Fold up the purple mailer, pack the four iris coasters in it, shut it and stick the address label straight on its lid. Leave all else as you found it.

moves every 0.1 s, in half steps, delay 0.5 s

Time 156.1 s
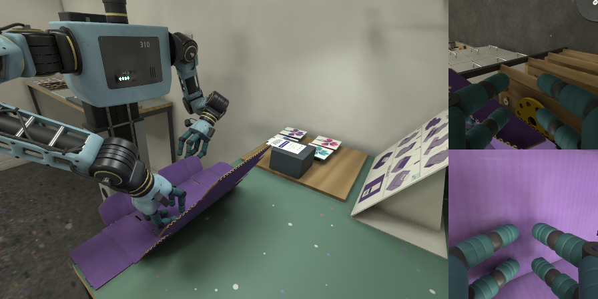C527 R469598357531587539552450569013t519488629i519517630m481517630r481488629e384516329 L469594421457571444543571556024t519520631i519480631m481480631r481520631e463574519

L520504493
L543508484500502500500
L563508466
L570504452
L567502438e551514425
L559500433m500500499e544512421
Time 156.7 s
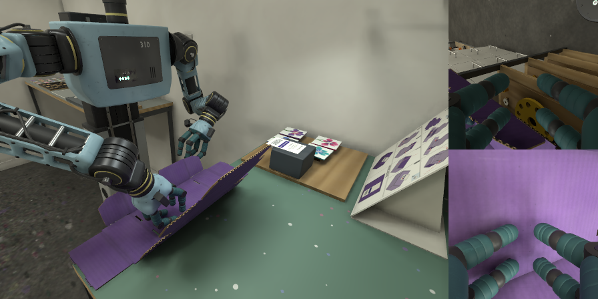C527 R469598357531587539552450569013t518488629i519517630m481517630r481488629e384516329 L469594420457571444543571556024t519520631i519480631m481480631r481520631e463574519

L545498429
L531498431
L515498433
L503498437m500498501
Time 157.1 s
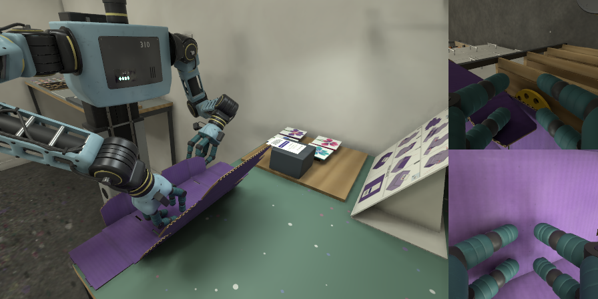C527 R469598357531587539552450569013t518488629i519517630m481517630r481488629e384516329 L480595413456570445543571556024t519520631i519480631m481480631r481520631e471576510

L492498443
L485500451m500498501
L480500462i500498500
L480500473i500497500m500501500
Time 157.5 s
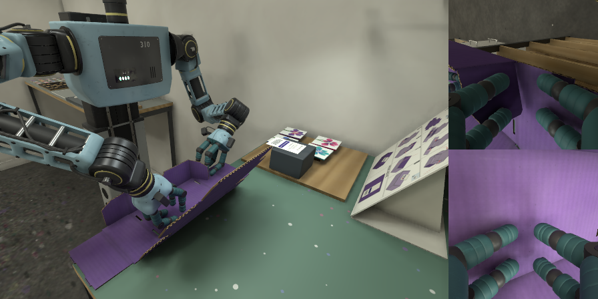C527 R469598357531587539552450569013t518488628i519517630m481517630r481488629e384516329 L486595402456571445543571556024t519520631i519480631m481481630r481520631e477577498

L484498485m500501500
L495500496i500496501
L518500515
L543498534501500498500
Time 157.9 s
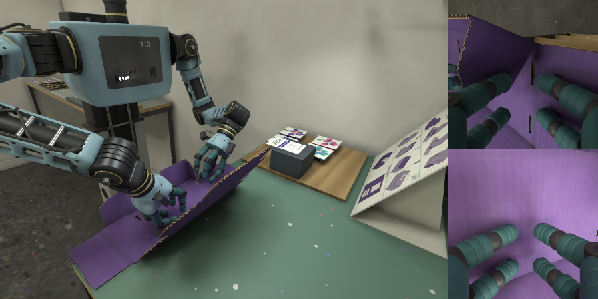C527 R469598357531587539552450569013t518488628i519517630m481517630r481488629e384516329 L485595393456571445544571556022t519520631i519482631m481480631r481520631e478578491

L566484552509506488500
L577468556513516477500e557478507
L578458548506536468500i500501500
L573456533497558463500m500499500
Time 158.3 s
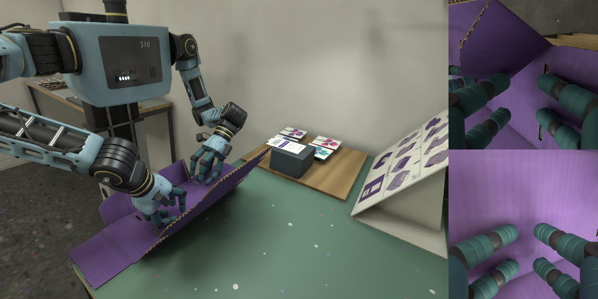C527 R469598357531587539552450569013t518488628i519517630m481517630r481488629e384516329 L484595392456571444543571556024t519520631i519480631m481480631r481520631e478578490

L569456521488576459500
L567458511483588457500
L567466498481592456500e583436468
L569480482482594452500e578432460
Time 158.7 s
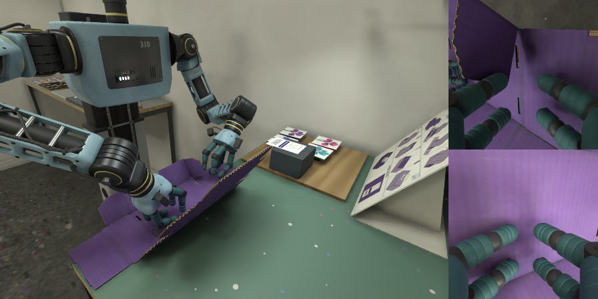C527 R469598357531587539552450569013t518488628i519517630m481517630r481488629e384516329 L495591400460577451555564554025t519520631i519478631m481480631r481520631e486575492

L574498458483592450500
L572514442484588448500
L549526446489568457500
L520536460493546469500
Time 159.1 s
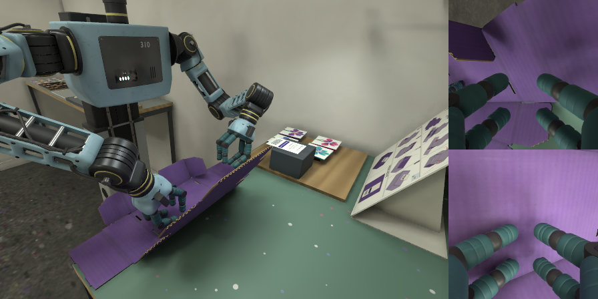C527 R469598357531587539552450569013t518488628i519517630m481517630r481488629e383516329 L506585402459584463586549516024t519520631i519479631m481480631r481520631e500566488

L492540477494524483500
L475540488
L476530495
hold
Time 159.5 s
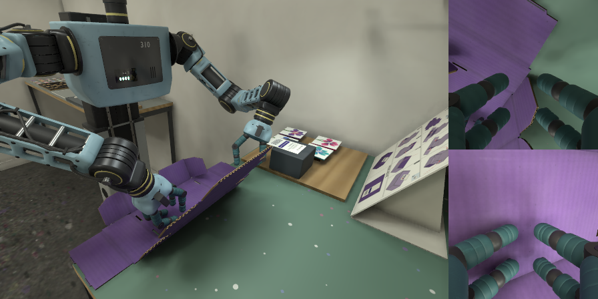C527 R469598357531587539552450569013t518488628i519517630m481517630r481488629e383516329 L518587395467591475591524467024t519520631i519479631m481479631r481520631e509556478

L494506500501500498500
hold
hold
hold
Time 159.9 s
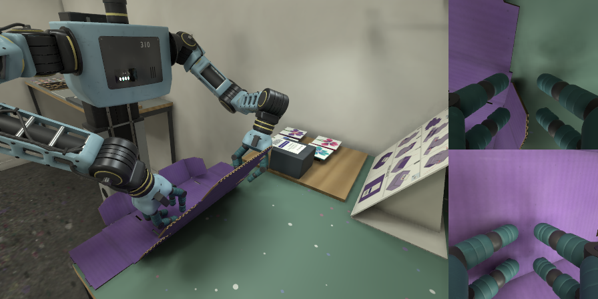C527 R469598357531587539552450569013t518488628i519517630m481517630r481488629e383516329 L516593392471593476589517457024t519520631i519479631m481479631r481520631e507557476

hold
hold
L498498499
hold
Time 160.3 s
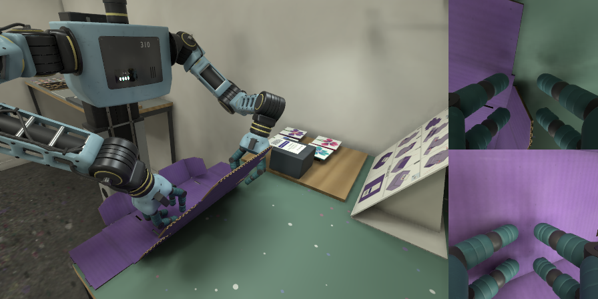C527 R469598357531587539552450569013t518488628i519517630m481517630r481488629e383516329 L515594392472593476589516457024t519520631i519479631m481479631r481520631e507557476

hold
L499498502
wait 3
Lt500516501m500507501r500493501
Lt500521502
Lt500521501m500507500r500493500
Lt500518499m500509499r500491499
Lm500508498r500492498
hold
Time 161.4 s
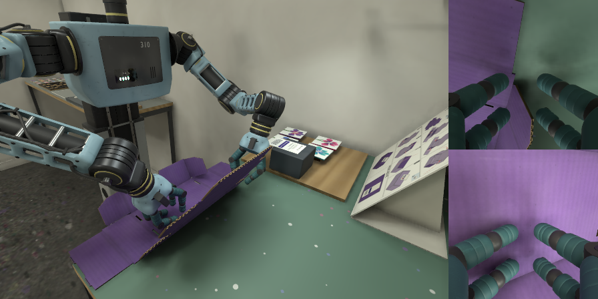C527 R469598357531587539552450569013t518488628i519517630m481517630r481488629e383516329 L515593392472593476589516457024t519520631i519479631m481480631r481520631e507557476

Lm500504499r500494498
Lm500505499r500492497
Lm500507498r500490496
Lm500509496r500489495
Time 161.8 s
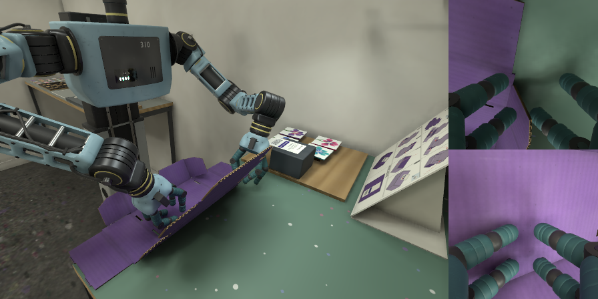C527 R469598357531587539552450569013t518488628i519517630m481517630r481488629e383516329 L515593392472593476589516457049t519545632i519479631m481488631r481512632e507557476

Lm500511495r500488495
Lm500512495
Lm500512495
hold
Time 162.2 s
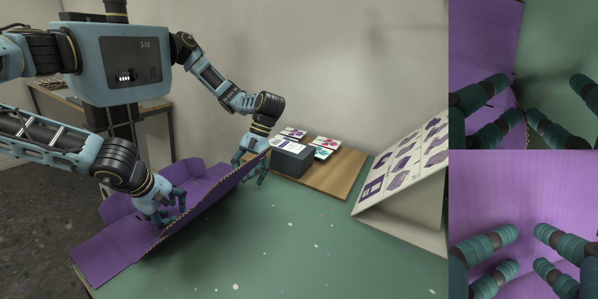C527 R469598357531587539552450569013t518488628i519517630m481517630r481488629e383516329 L515593392472593476589516457053t519549631i519479631m481491631r481508631e507557476

L497496503503494499500
L490492505507482498500
L479486509512466496500
L468480511519452495500
L460476510524440494500
L453472505525430497500
L449472497524424499500e496496477
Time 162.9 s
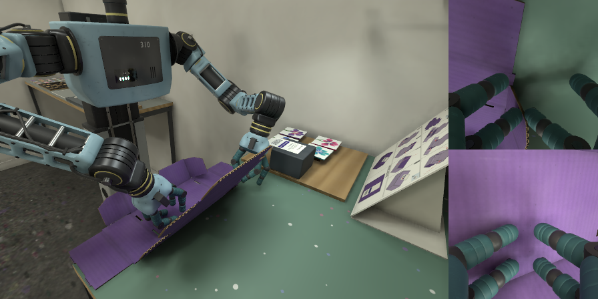C527 R469598357531587539552450569013t518488628i519517630m481517630r481488629e383516329 L515593392472593476590516459053t519549631i519479631m481492631r481508631e507558476

L446472490523418502500e508480473
L445474481521416506500e518468471
L445478476518414509500e519466469
L446484473513416511500e506480468
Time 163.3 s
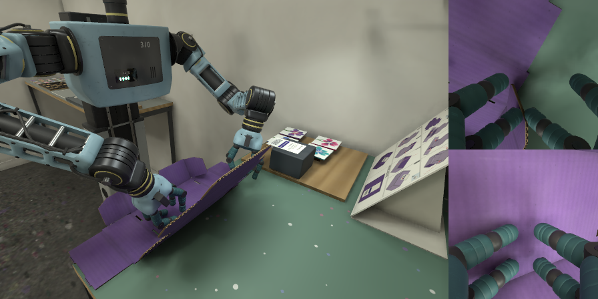C527 R469598357531587539552450569013t518488628i519517630m481517630r481488629e383516329 L510590393481596480598517487053t519549631i519479631m481493631r481508631e505559476

L448490473508420512500
L446500483504432512500
L441514503501450509500
L446524517500470506500
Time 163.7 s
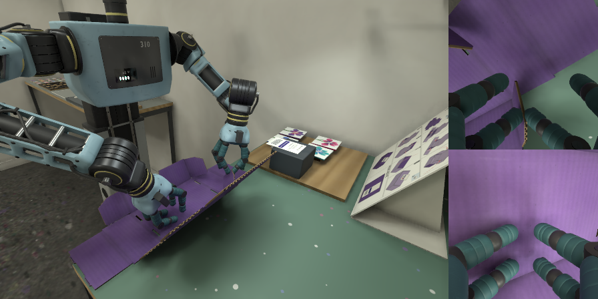C527 R469598357531587539552450569013t518488628i519517630m481517630r481488629e384516329 L502586392488598485593516534053t519549631i519479631m481493631r481508631e507555471

L457528522
L471526519
L482518512
L488512508
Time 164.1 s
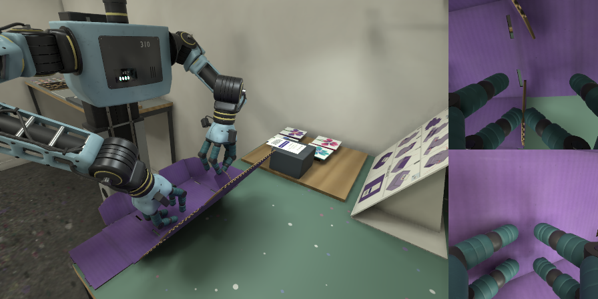C527 R469598357531587539552450569013t518488628i519517630m481517630r481488629e384516329 L493585388488598485568519571053t519549631i519479631m481493631r481507631e505557468

hold
hold
hold
hold
